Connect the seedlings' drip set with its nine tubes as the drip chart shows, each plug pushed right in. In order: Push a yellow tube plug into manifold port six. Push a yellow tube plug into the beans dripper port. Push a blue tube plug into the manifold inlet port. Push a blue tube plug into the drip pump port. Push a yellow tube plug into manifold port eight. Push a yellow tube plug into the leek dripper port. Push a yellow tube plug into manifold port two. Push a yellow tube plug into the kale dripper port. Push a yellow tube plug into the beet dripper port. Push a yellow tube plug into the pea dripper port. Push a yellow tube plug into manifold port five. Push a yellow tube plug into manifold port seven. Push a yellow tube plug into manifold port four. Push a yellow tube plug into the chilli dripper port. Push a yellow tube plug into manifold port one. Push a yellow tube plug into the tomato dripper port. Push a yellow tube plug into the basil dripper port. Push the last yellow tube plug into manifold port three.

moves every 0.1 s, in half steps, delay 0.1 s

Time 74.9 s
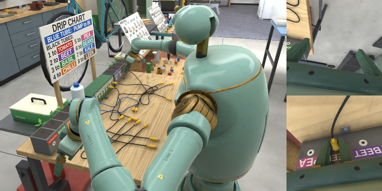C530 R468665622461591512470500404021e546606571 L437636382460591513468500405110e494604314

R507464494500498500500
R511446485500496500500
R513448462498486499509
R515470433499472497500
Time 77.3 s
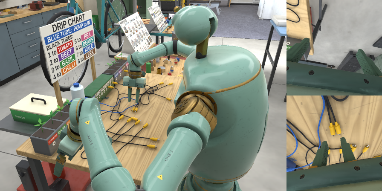C530 R484662512491595470596500471030e547605571 L437636382460591513468500405110e494604315

hold
hold
R499498493500502500490
R493500484500504500500
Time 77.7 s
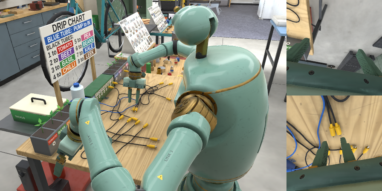C530 R484663512491595470596500471030e547605571 L437636382460591513468500405110e494604314

R489504469500506500500
R485510457500508500500
R487524464500508500500
R492536477500506500500
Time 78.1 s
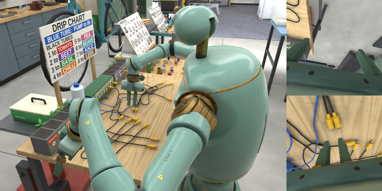C530 R481664505490595471594500467020e542606569 L437636382460591513468500405110e494604315

R497540490
R499538497
R500526500
R502514501
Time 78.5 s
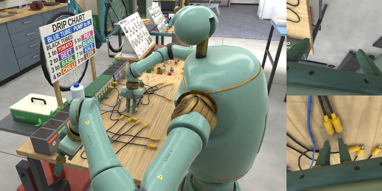C530 R480673503490595471594499465020e539611568 L437636382460591513468500405110e494604315

R502506505
R504502510
R509498521
R513500531
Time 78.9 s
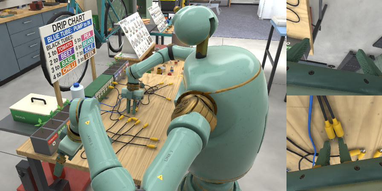C530 R481674505489595471594500465020e540612568 L437636382460591514468500405110e494604314

R513500536
R514500534
R510500523
R505500513
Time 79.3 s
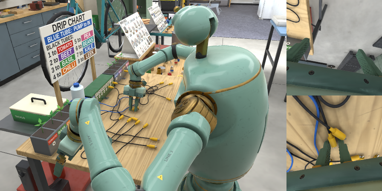C530 R483674512489595471594500465020e547611570 L437636382460591514468500405110e494604314

hold
hold
R502500501502500501480
hold
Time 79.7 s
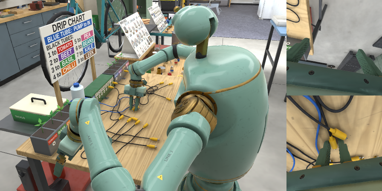C530 R484674513489595471594500465017e548611571 L437636382460591513468500405110e494604314

hold
hold
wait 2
R500488500
R500472500500502500500
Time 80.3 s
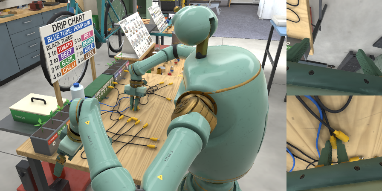C530 R484674513489595471594500465012e548611571 L437636382460591513468500405110e494604315

R495444502500506500500
R486422507500516500500e498458504
R463426515498542499500e491458501
R440446525498568499500
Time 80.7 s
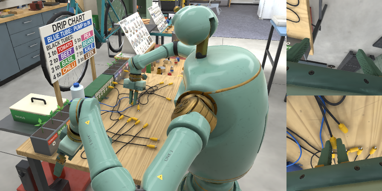C530 R482663514487595472591501459012e548605572 L437636382460591513468500405110e494604315

R423472535500584500500
R414490541500594500500
R414498541500598500500
R414500541502598501500
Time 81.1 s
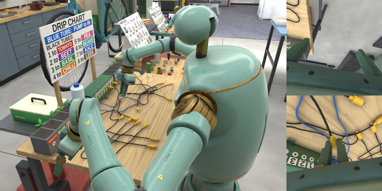C530 R466656521474595484551499414012e541600570 L437636382460591513468500405110e494604315

R417504539502592501500
R425512536502582501500
R444530527501558503500
R463544517501532503500
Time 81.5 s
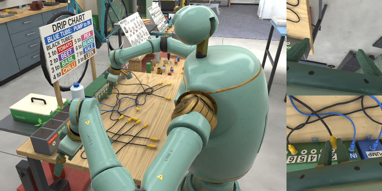C530 R448657530471596505484500401012e528598562 L437636382460591513468500405110e494604315

R481542510
R492526503
R498512499500500500500
hold
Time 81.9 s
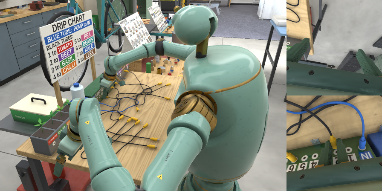C530 R443665532471595509470500405012e523602559 L437636382460591513468500405110e494604315

hold
hold
R499498502
R497498503
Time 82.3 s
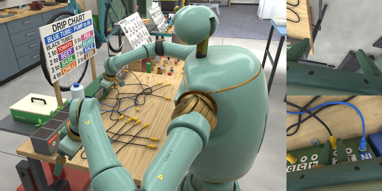C530 R442665532471595509470500405012e523602559 L437636382460591513468500405110e494604314

R493498501
R490496503501502503500
R490496504
R487498505500500500500
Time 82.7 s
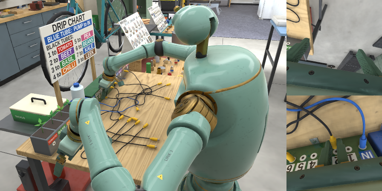C530 R441665533470595510469500405012e522602558 L437636382460591513468500405110e494604314

R483500504
R482502508e487496488
R483502506
R484502507
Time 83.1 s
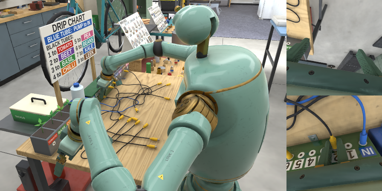C530 R438665534471595509469500405012e520602556 L438636382460591514468500405110e494604315

R487502505
hold
R494502504
R497502503
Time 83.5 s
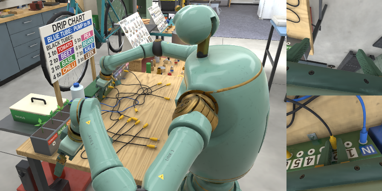C530 R437665534472595509469500405012e520602556 L438636382460591514468500405110e494604314

R500502500
R502502501
R503502499
hold
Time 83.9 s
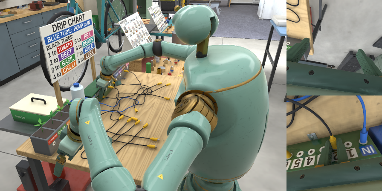C530 R437665534470595510469500405012e520602556 L437636382460591513468500405110e494604314

hold
R503502499500500500510
R503502499500500500508
hold
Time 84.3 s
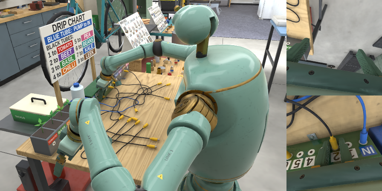C530 R438665534470595510469500405022e520602557 L437636382460591513468500405110e494604314

hold
R502492501
R503480499
R509462495500498500500
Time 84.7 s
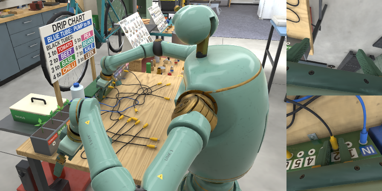C530 R438664534470595510469500405020e521601557 L437636382460591513468500405110e494604314

R518444488500494500500
R535448471500486500510
R557470445500472500500
R571490426501458498500
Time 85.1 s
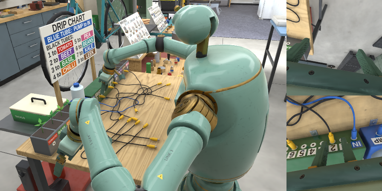C530 R444654529469595507477500403030e524597559 L437636382460591514468500405110e494604314

R583502413499450497500
R588508406499448497500
R591508403500446500500
R591508403500446500500
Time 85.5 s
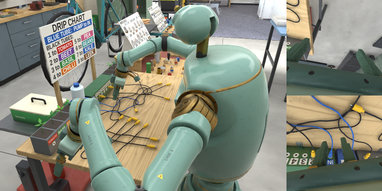C530 R462654510469595496514501401030e529597563 L437636382460591514468500405110e494604314

R591508403499446497500
R588508406499448497500e486502492
R581508412499450497500
R565514431499462497500
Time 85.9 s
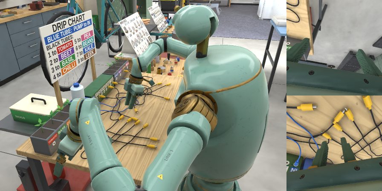C530 R481656490473595485552501414030e529598563 L437636382460591513468500405110e494604314

R541526458498476499500
R521530480498488499500
R509524493
R503514497
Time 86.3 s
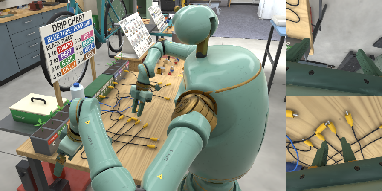C530 R488661482476595480564500423030e526602561 L437636382460591513468500405110e494604314

hold
R500500500
hold
hold
R502498501500494500489
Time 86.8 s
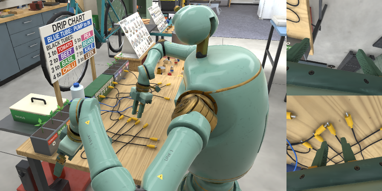C530 R488663481476595480564500424030e526603561 L437636382460591513468500405110e494604314

R503500503500488500500
R506504507500478500500
R509510510500472500500
R509526510500476500500
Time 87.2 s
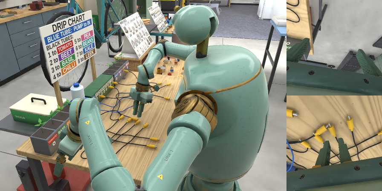C530 R489663483479595477574500432019e527604562 L437636382460591514468500405110e494604314

R506538507500484500500
R501542503
R500538500
R501526498
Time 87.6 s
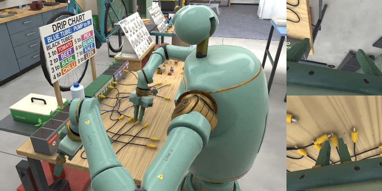C530 R490671484482595475580500440020e530609563 L437636382460591513468500405110e494604314

R502516501
hold
R502500501502500501480
hold
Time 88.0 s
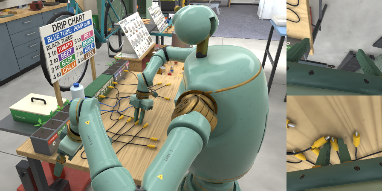C530 R490674484482595475580500440019e531612563 L437636382460591513468500405110e494604314

R501500498500500500500
hold
R500498500
R502490501
R502476501
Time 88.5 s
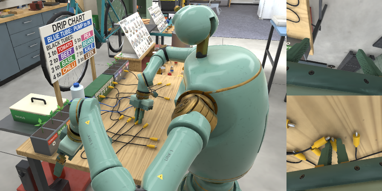C530 R490674484482595476580500440012e530612562 L437636382460591513468500405110e494604314

R500446506500502500500
R497422518500506500500
R491424548500514500500
R487442579500524500500
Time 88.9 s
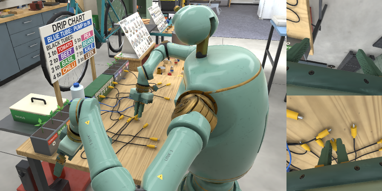C530 R490663486481595476579500438012e531605564 L437636382460591514468500405110e494604314

R483466605500530500500
R479486619500534500500
R480496624499536502500
R480500624500538500500
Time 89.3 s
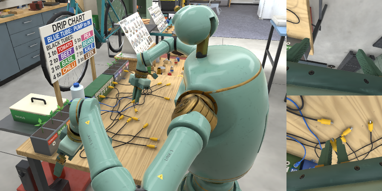C530 R486655507476595480564500423012e548599572 L437636382460591514468500405110e494604314

R480500624500538500500
R480498624502536501500
R480498624502536501500
R480500624501538503500
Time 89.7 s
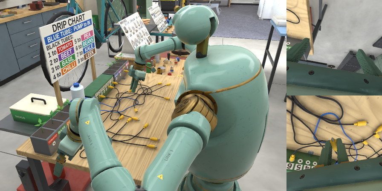C530 R481655534471595487540499408012e562599575 L437636382460591514468500405110e494604314

R480500624501538503500
R478498623502536501500
R478498623502536501500
R478500623502538501500e487494499
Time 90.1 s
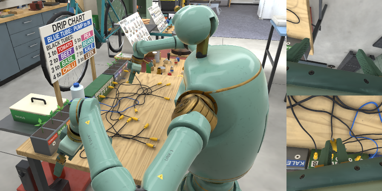C530 R477655562468595495513499401012e566600575 L437636382460591514468500405110e494604314

R480500624502538501500
R479498621501536503500
R478506612502534501500
R479518599504530502500
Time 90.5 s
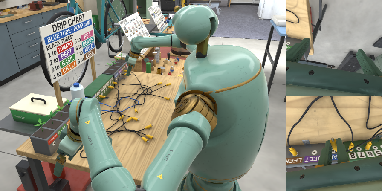C530 R473655589468595504485499401012e562599575 L437636382460591513468500405110e494604314

R480534570504520502500
R482546538502510501500
R487538516502504501500
R492524503502502501500
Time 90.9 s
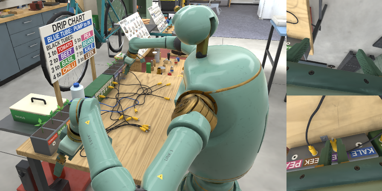C530 R469662605469595509470499405012e553602573 L437636382460591513468500405110e494604314

R496510498
hold
hold
hold
hold
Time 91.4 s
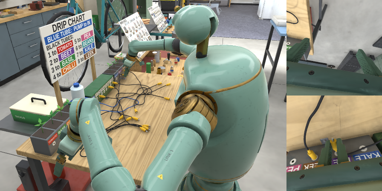C530 R468665605469594510469500405012e552604573 L437636382460591513468500405110e494604314

R496500500
R494500500499500497500
R491500501499502497500
R488498502
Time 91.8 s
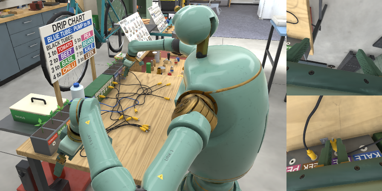C530 R467665606469595510469500405012e551604572 L437636382460591513468500405110e494604314

R486498503500500500500
R481498503
R477498504
R474498505
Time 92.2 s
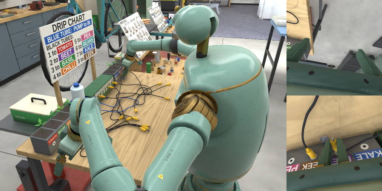C530 R465665607471595510468500405012e547604571 L438636383460591513468500405110e494604315

R472498504
R470498505
hold
hold
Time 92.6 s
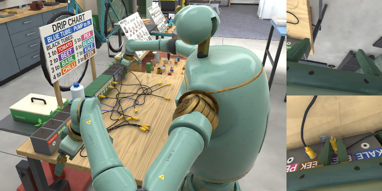C530 R464665607473596509468500405014e543604570 L438636382460591514468500405110e494604315

R486498498
R488498497
R491498496
R491498496
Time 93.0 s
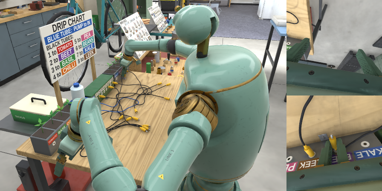C530 R464665607472595510468501405013e544604570 L438636382460591513468500405110e494604314

R491498496
hold
hold
R493498497
R495498496
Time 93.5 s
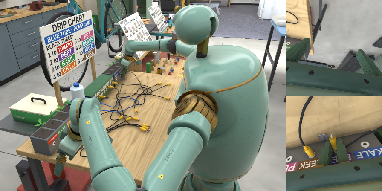C530 R464666607471595510468501405013e544604570 L438636382460591513468500405110e494604314

R500498496
R503496493
R502496494e509490504
R502498496
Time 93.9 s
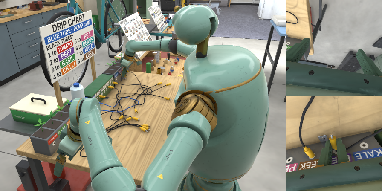C530 R465665606471595510468500405013e546604571 L437636382460591513468500405110e494604314

hold
hold
R506494496
R516488493
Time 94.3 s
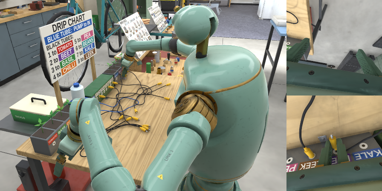C530 R465665606470595510468500405013e547603571 L437636382460591513468500405110e494604314

R530486491499500497500
R539490488498500495500
R539510488497500492500
R532532489496500488500
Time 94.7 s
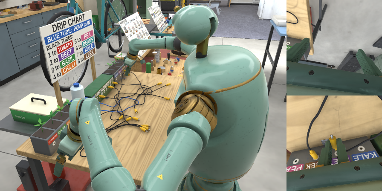C530 R471663604472596510468500405013e554602573 L437636382460591513468500405110e494604314

R522546494496500488500
R512548496
R505534498499500497500
R503516499500500500539
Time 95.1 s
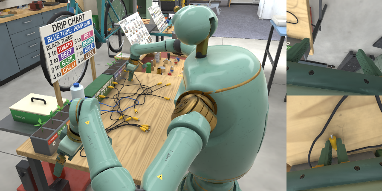C530 R476673603479597507468500405013e554604573 L437637382460591513468500405110e494604314

R501506498500500500500
hold
hold
hold
R502494501
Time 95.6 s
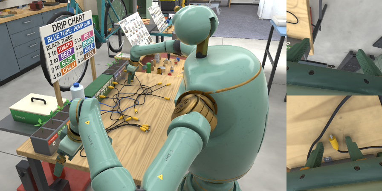C530 R476674602479597507468500405051e554605573 L437636382460591513468500405110e494604314

R502484501
R502466501501500503500
R503452499500500504500
R505452498501500507500
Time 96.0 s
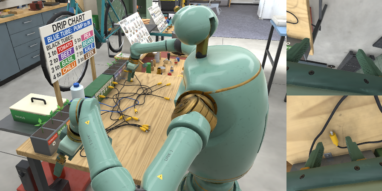C530 R476669603478597508468500405052e555604573 L437636382460591513468500405110e494604315

R508460497504500510500
R505476498503500510500
R503490499501498507500
hold
